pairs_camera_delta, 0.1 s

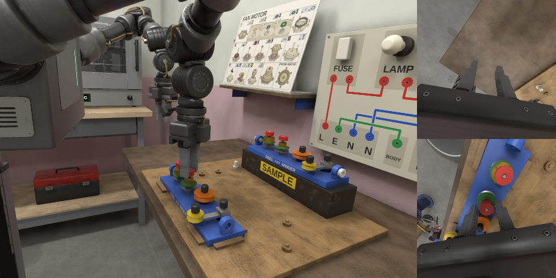R -46 73 612, -5 97 25, 43 -21 88, 33. L -175 -81 981, -5 97 26, 83 18 -53, 33. Camera 316, 5 -97 -26

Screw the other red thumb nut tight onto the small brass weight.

R: position x=+0 y=+0 z=-1 rotation rx=+1.4 ry=-27.0 rz=-7.1 | L: position x=+0 y=+0 z=+0 rotation rx=+0.1 ry=+0.0 rz=+0.0
